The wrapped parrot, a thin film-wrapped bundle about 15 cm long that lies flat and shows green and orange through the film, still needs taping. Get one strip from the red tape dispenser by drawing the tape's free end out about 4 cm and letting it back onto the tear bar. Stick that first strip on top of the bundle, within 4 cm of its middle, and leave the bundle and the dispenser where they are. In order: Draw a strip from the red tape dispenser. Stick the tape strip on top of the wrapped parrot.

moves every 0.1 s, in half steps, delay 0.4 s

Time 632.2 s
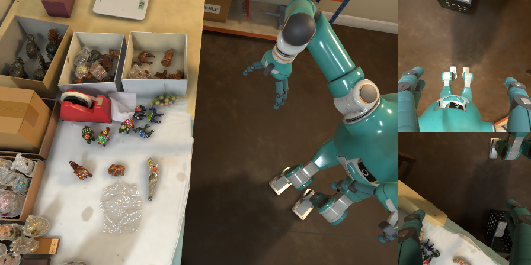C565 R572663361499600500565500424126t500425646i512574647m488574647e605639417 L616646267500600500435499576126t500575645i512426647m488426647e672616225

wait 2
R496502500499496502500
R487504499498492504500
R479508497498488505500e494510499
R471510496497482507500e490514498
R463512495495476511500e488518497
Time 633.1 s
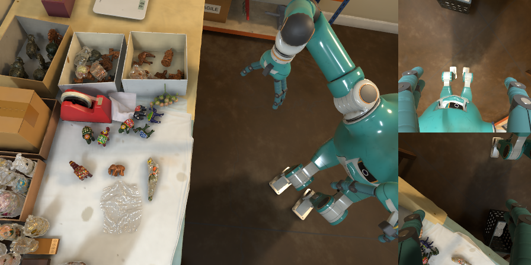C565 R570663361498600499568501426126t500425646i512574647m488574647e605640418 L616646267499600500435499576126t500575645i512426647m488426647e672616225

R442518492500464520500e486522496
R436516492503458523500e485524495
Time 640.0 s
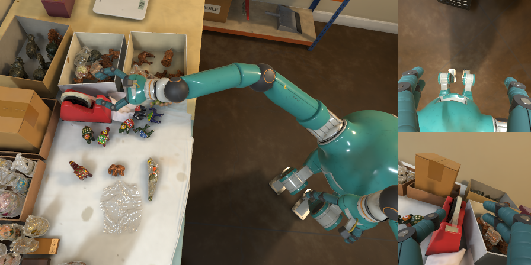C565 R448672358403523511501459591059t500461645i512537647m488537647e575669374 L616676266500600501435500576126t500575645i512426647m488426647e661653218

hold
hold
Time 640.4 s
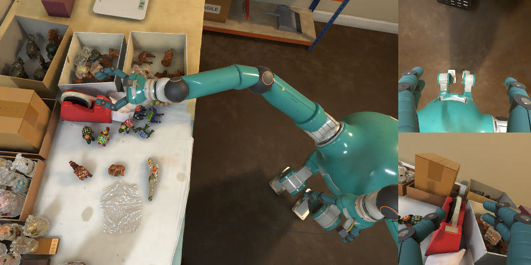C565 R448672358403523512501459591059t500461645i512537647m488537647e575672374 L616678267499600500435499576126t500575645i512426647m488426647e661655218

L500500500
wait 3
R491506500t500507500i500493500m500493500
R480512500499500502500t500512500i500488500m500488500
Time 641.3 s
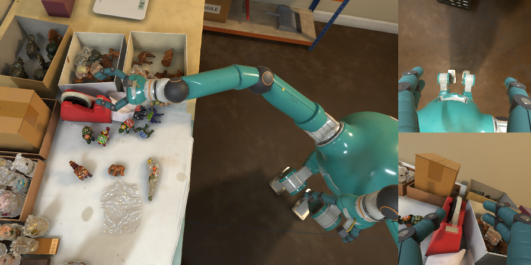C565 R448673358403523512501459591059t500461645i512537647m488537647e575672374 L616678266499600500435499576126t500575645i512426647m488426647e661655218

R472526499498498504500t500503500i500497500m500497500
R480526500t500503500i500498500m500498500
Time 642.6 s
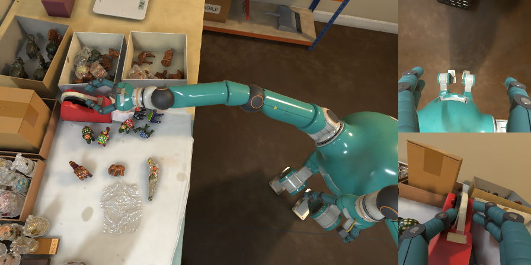C565 R438683358402519510502462592025t500478645i512521647m488521647e569680360 L616678266499600500435499576126t500575645i512426647m488426647e661655218

Rt500505500i500494500m500494500
Rt500505500i500494500m500494500
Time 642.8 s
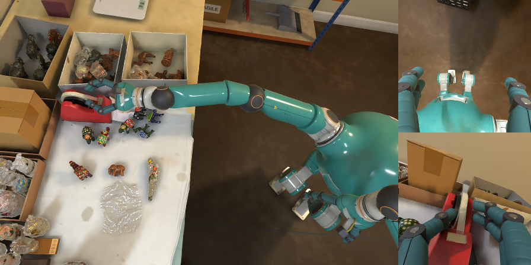C565 R438683358402519510502462592024t500479645i512520647m488520647e569680360 L616678266499600500435499576126t500575645i512426647m488426647e661655218

Rt500505500i500494500m500494500
Rt500499500i500494500m500494500
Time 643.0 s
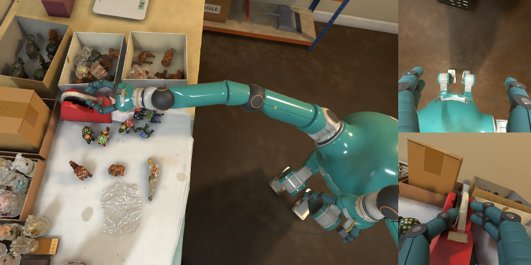C565 R438683357402519510502462592017t500482645i512517647m488516647e569680360 L616678266499600500435499576126t500575645i512426647m488426647e661655218

Rt500501499i500497499m500498499
Rt500505498i500498499m500495498
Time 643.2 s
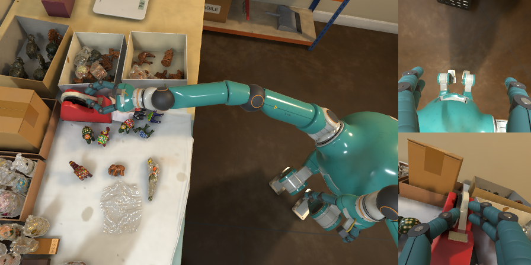C565 R438683357402519510502462592011t500485645i512513647m488513647e569680360 L616678266499600500435499576126t500575645i512426647m488426647e661655218

Rt500510496i500496497m500494496
Rt500507498i500499499m500496498
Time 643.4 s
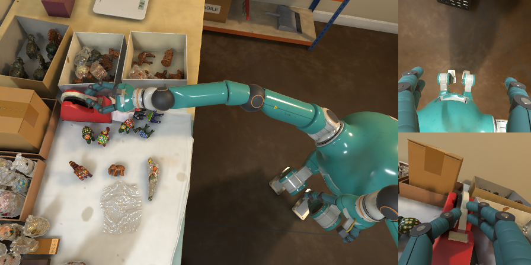C565 R438683357402519510502462592006t500487646i512510647m488510647e569680360 L616678266499600500435499576126t500575645i512426647m488426647e661655218

Rt500505499m500495498
hold
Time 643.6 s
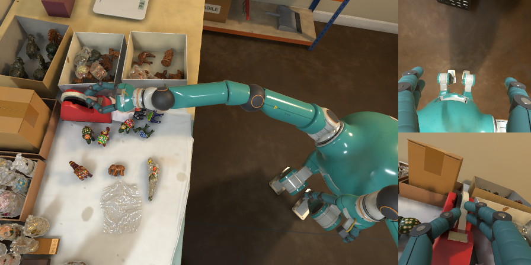C565 R438683357402519510502462592005t500486646i512507647m488509648e569680360 L616678266499600500435499576126t500575645i512426647m488426647e661655218

Rt500504498
R502500501m500494498
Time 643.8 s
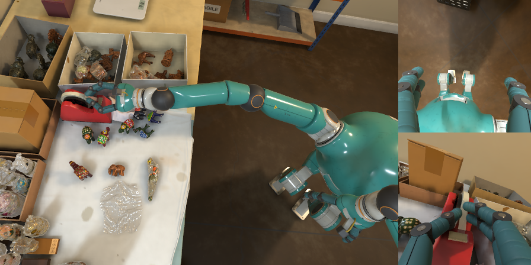C565 R438683357402519510502462592002t500488645i512505645m488510647e569680360 L616678266499600500435499576126t500575645i512426647m488426647e661655218

R508500501t500505498i500499500m500493497
R517502501
R527502503
R531504503
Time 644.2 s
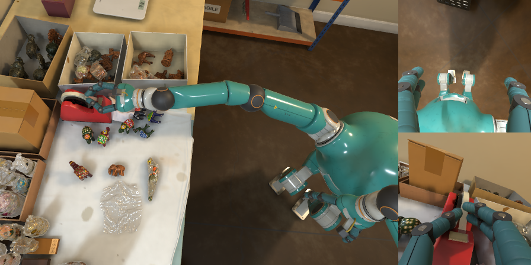C565 R438683357402519510502462592002t500488646i512505645m488510647e569680360 L616678266499600500435499576126t500575645i512426647m488426647e661655218

R534504502t500507497i500499499m500493497
R534504502t500508497i500498499m500492497
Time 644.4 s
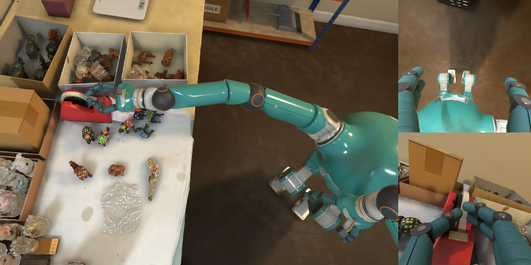C565 R439683357402519510502462592002t500488645i512505645m488510647e570678362 L616679266499600500435499576126t500575645i512426647m488426647e661655218

R530502502t500509496m500491496
R523502503502500501500t500510496i500497499m500490496
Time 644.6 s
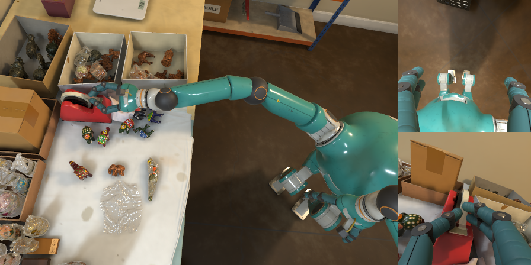C565 R441684357402519510502462592002t500488645i512504645m488510647e571676367 L616678266499600500435499576126t500575645i512426647m488426647e661655218

R512504503
Rt500505498i500497499
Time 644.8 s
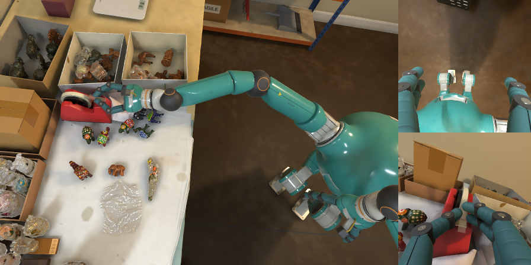C565 R445684357402519510502462592002t500488645i512504645m488510647e573675374 L616678266499600500435499576126t500575645i512426647m488426647e661655218

Rt500505498m500496499
Ri500496499
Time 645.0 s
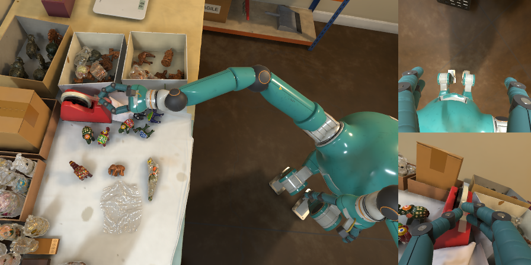C565 R448684357402519510502462592000t500489645i512503644m488510647e575676379 L616678266499600500435499576126t500575645i512426647m488426647e661655218

Rt500505498
R501498498t500504498i500498499m500498499
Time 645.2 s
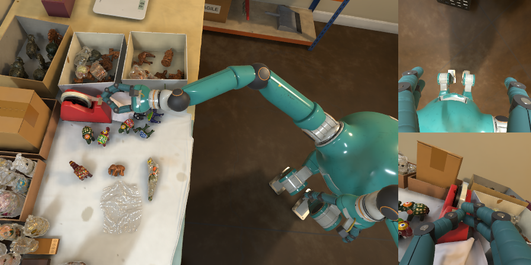C565 R450685358402518510503461592000t500494643i512503644m488503644e575678382 L616678267499600500435499576126t500575645i512426647m488426647e661655218

R501496498t500497500i500505500m500504500
R500494500t500490502i500512502m500512502
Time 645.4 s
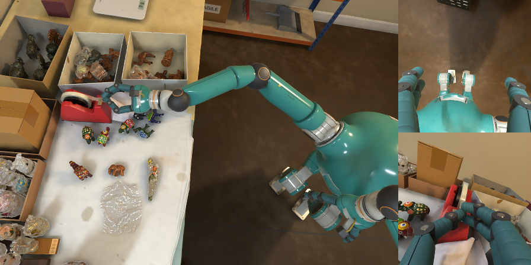C565 R450685357402518510503461592000t500494643i512503644m488503644e575678382 L616678266499600500435499576126t500575645i512426647m488426647e661655218

R502492501t500488502i500514502m500514502
R508492501492502499500
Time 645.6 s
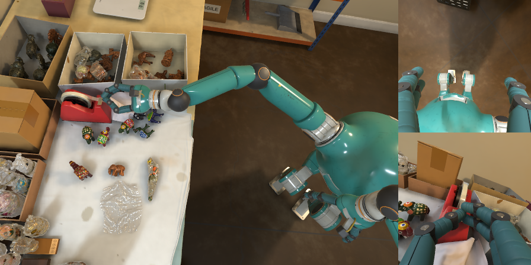C565 R450685357402518510502461592000t500494643i512502645m488503645e575678382 L616678266499600500435499576126t500575645i512426647m488426647e661655218

R515494500477504499500
R519498502460510498500i500502500m500502500
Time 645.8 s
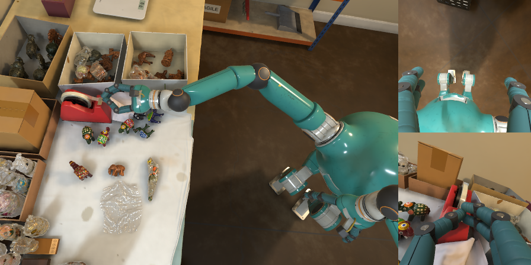C565 R450684357402518510502461592000t500494643i512503645m488503645e575678382 L616678266499600500435499576126t500575645i512426647m488426647e661655218

R517502505443514495500
R513504506433516495500
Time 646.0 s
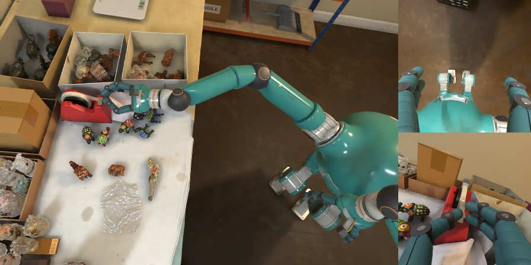C565 R450683357402518510502461592008t500487645i512512646m488512646e575678382 L616678266499600500435499576126t500575645i512426647m488426647e661655218

R507508503431518494500
R503508503431520494500
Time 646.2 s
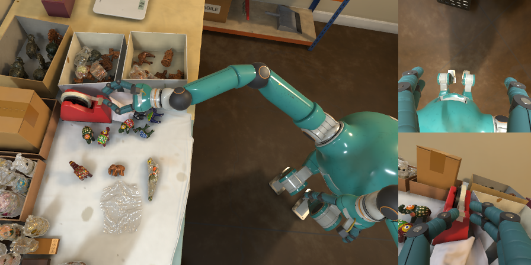C565 R452683357402520510503469595017t500482645i512517647m488517647e576679384 L616678266499600500435499576126t500575645i512426647m488426647e661655218

R499508502431522494500
R497510503439522495500
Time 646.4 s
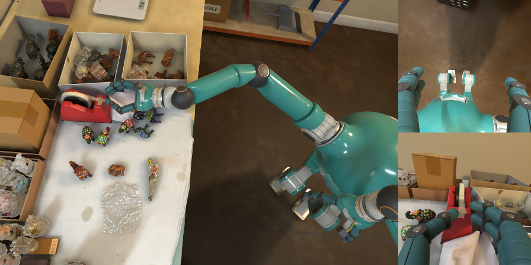C565 R454683358403523511508489599018t500482645i512517646m488517647e576680385 L616678266499600500435499576126t500575645i512426647m488426647e661655218

R497508501450520495500
R499506502467514496500
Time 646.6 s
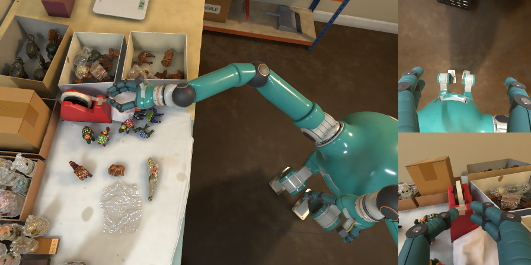C565 R454684358405528510514514598018t500482645i512517646m488517647e576681386 L616678267499600500435499576126t500575645i512426647m488426647e661655218

R500502500486506498500
R500502500
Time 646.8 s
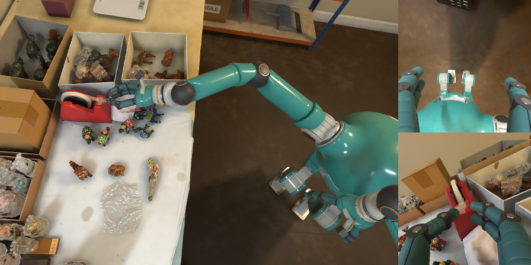C565 R454685359406533510523539589018t500482645i512517646m488517647e576679384 L616678266499600500435499576126t500575645i512426647m488426647e661655218

hold
R500500500500500500500
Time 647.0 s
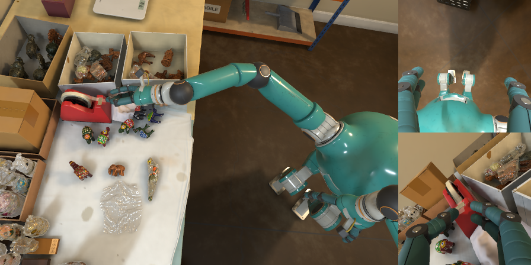C565 R454686359407536510530555578018t500482645i512517646m488517647e576678383 L616678266499600500435499576126t500575645i512426647m488426647e661655218

R496502500t500501500i500499500m500499500
R487504499t500505499i500496499m500496499
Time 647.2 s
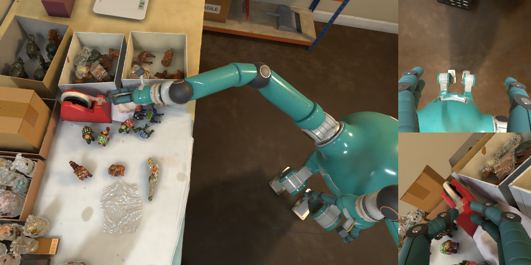C565 R454687359408537510532559574018t500482645i512517646m488517647e575678382 L616678266499600500435499576126t500575645i512426647m488426647e661655218

R483504499t500501500i500499500m500499500
R482504496t500504499i500496499m500496499
R484502497t500501500i500499500m500499500
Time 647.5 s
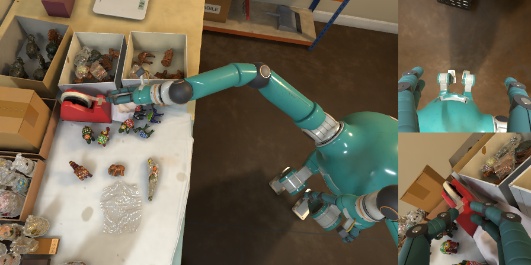C565 R454687359408538510532560574018t500482645i512517646m488517647e575678382 L616678266499600500435499576126t500575645i512426647m488426647e661655218

R488502497t500504499i500497499m500497499
R492502499t500500501i500500501m500500501
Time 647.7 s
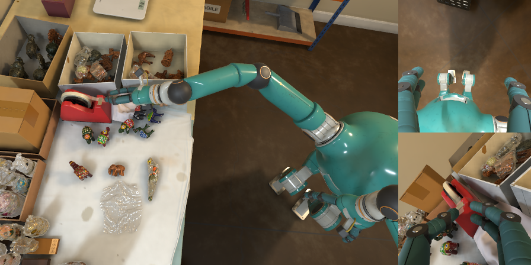C565 R453687359408538510532560574016t500483645i512516646m488516646e575677381 L616678266499600500435499576126t500575645i512426647m488426647e661655218

R496500498t500498501i500501501m500501501
hold
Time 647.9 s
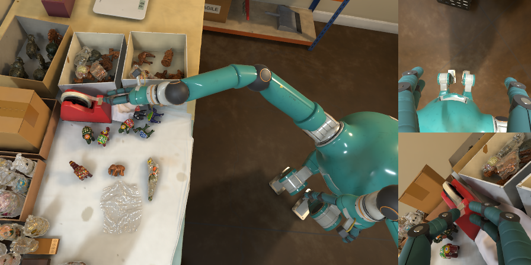C565 R451687359408537510532560574013t500485645i512515646m488515646e575675378 L616678266499600500435499576126t500575645i512426647m488426647e661655218

hold
hold
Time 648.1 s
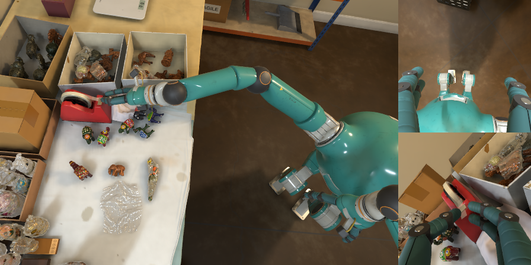C565 R450688358408537510532559574010t500486644i512514646m488514646e574675375 L616678266499600500435499576126t500575645i512426647m488426647e661655218

hold
R499498502t500504500i500496500m500495500
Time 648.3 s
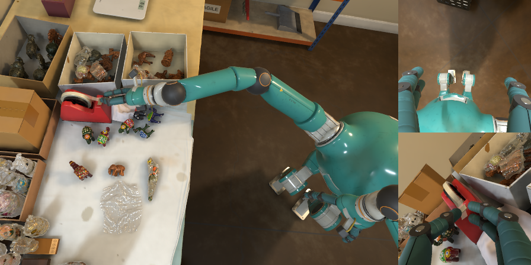C565 R449688358408537510532559574011t500486645i512514646m488514647e574675374 L616678266499600500435499576126t500575645i512426647m488426647e661655218

Rt500505500i500495500
R499498502t500505500i500495500m500494500
Rt500505500i500495500m500494500
Rt500505500i500495500m500494500
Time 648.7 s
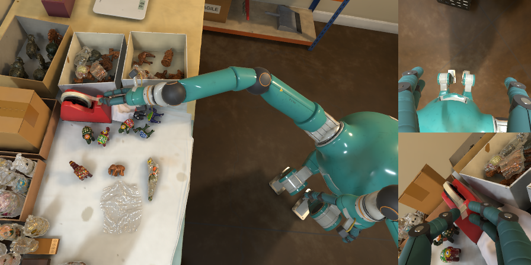C565 R449687358408537510532559574012t500485645i512514647m488514647e574675374 L616678266499600500435499576126t500575645i512426647m488426647e661655218

Rt500505500i500495500
Rt500503499i500497499m500497499
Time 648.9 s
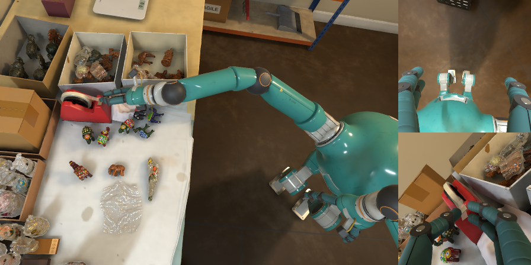C565 R449687358408537510532560574007t500487645i512512647m488511647e574675374 L616678266499600500435499576126t500575645i512426647m488426647e661655218

Rt500503498i500497498m500497498
Rt500503499i500497499m500495498
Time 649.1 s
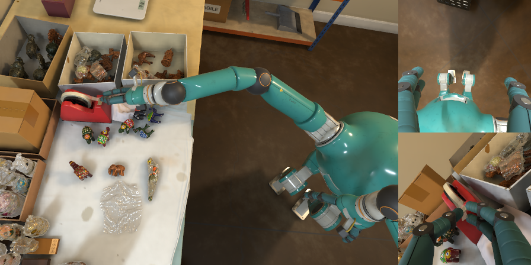C565 R449687359408537510532560574001t500490645i512509647m488508647e574675374 L616678266499600500435499576126t500575645i512426647m488426647e661655218

R503500499t500503499m500496499
R509498500
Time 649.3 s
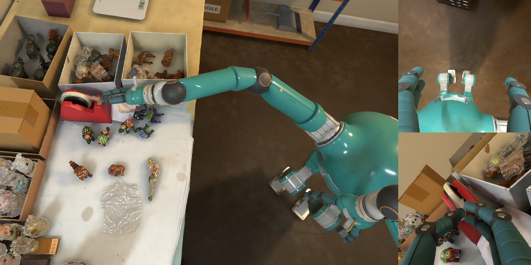C565 R449687359408537510532560574000t500493646i512506647m488505647e574675374 L616678266499600500435499576126t500575645i512426647m488426647e661655218

R515496500
R522492501
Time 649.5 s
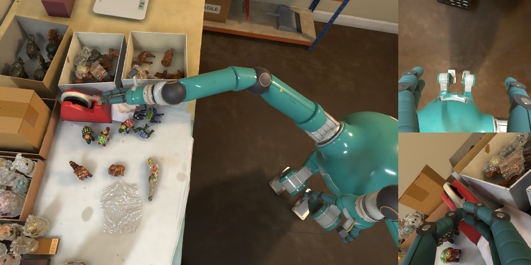C565 R449687359408537510532560574000t500494645i512505646m488505647e574675374 L616678266499600500435499576126t500575645i512426647m488426647e661655218

R526488500
R531480498
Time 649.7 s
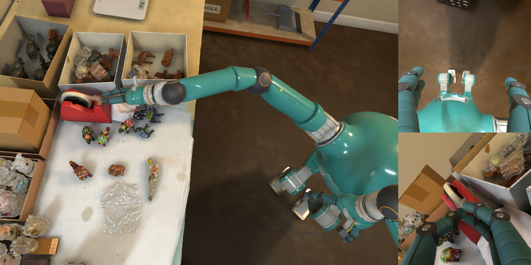C565 R449687358408537510532560574000t500494645i512504646m488504647e574675375 L616678266499600500435499576126t500575645i512426647m488426647e661655218

R531474498
R527472499
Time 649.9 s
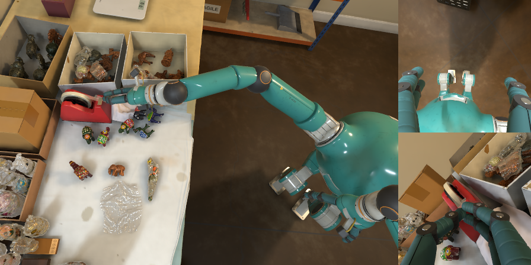C565 R451687358408537510532560574000t500494645i512504646m488504647e574675377 L616678266499600500435499576126t500575645i512426647m488426647e661655218

R520474500
R509486500
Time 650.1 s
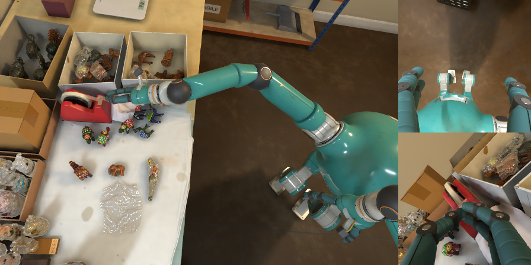C565 R454686358408537510532559574000t500494645i512504646m488504647e575676381 L616678266499600500435499576126t500575645i512426647m488426647e661655218

hold
R500498500
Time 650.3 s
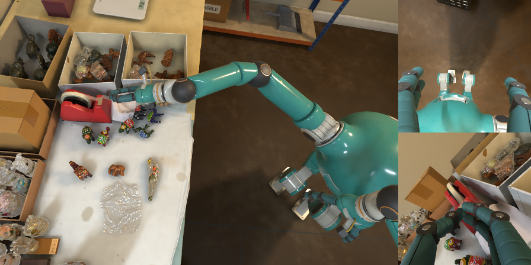C565 R457683358408538510532560574000t500494645i512504646m488504647e576678384 L616678266499600500435499576126t500575645i512426647m488426647e661655218

hold
R503500497
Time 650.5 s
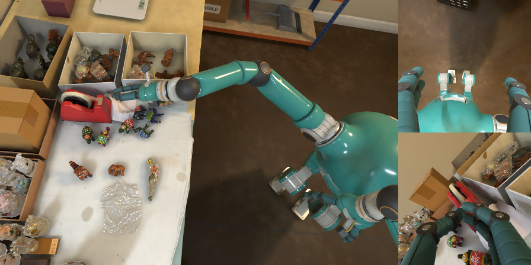C565 R459680358408538510532560574000t500494645i512504646m488504647e576679386 L616678266499600500435499576126t500575645i512426647m488426647e661655218

R516498483500498496500
R530494465500496491500
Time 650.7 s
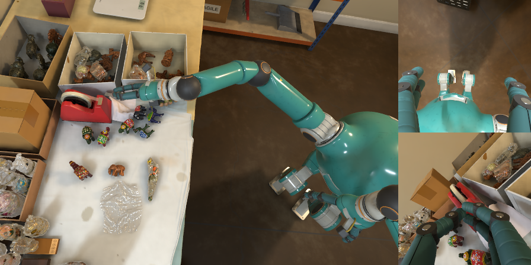C565 R460680358408538510532560574000t500494645i512504646m488504647e576679386 L616678266499600500435499576126t500575645i512426647m488426647e661655218

R550492445499494487500
R562494433500494485500
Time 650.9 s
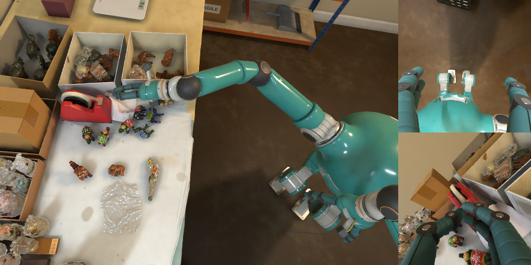C565 R460679358408538510532560574000t500494645i512504646m488504647e577679386 L616678266499600500435499576126t500575645i512426647m488426647e661655218

R567498427498494484500
R568498425498494484500
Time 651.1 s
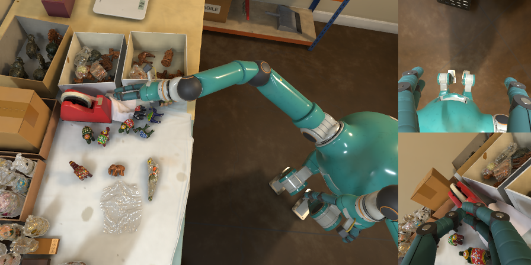C565 R461680357408539509533559574000t500494645i512504646m488504647e577679386 L616678266499600500435499576126t500575645i512426647m488426647e661655218

R567502427499494482500
R567504427501494483500e505476483
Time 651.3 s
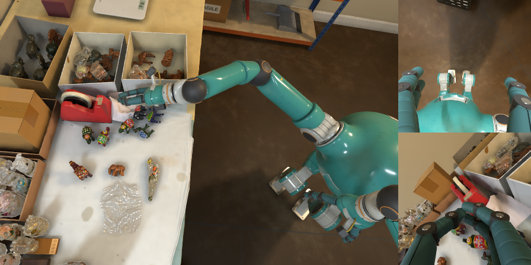C565 R466679351410543507534558574000t500494645i512504646m488504647e577678386 L616678266499600500435499576126t500575645i512426647m488426647e661655218

R567506427500492485500
R567510427498492484500
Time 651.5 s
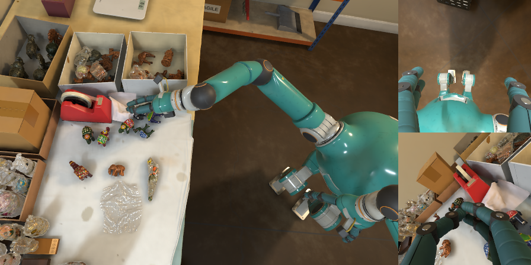C565 R473678343412548505535556575000t500494645i512504646m488504647e577677386 L616678266499600500435499576126t500575645i512426647m488426647e661655218

R567512427499494482500
R566518429501494483500
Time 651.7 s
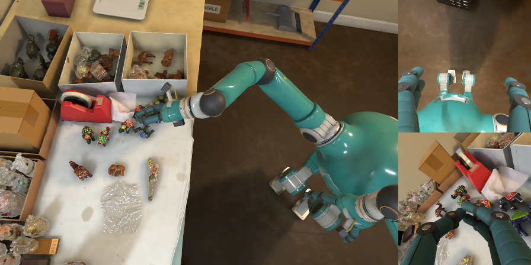C565 R481678335415553503537555575000t500494645i512504646m488504647e578673384 L616678266499600500435499576126t500575645i512426647m488426647e661655218

R558522436500494485500
R550524445499494487500
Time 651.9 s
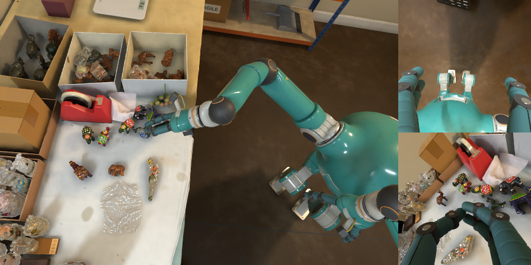C565 R488679327418558501538552577000t500494645i512504646m488504647e578671382 L616678266499600500435499576126t500575645i512426647m488426647e661655218

R535524461500496489500
R525522474501496492500
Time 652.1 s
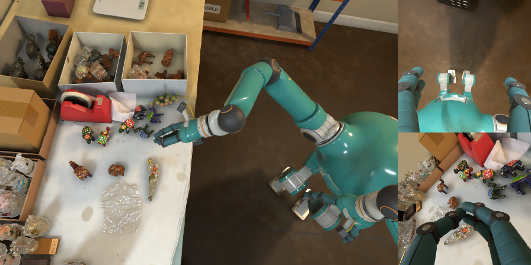C565 R495680319422562499539550577000t500494645i512504646m488504647e579667379 L616678266499600500435499576126t500575645i512426647m488426647e661655218

R513512486
hold
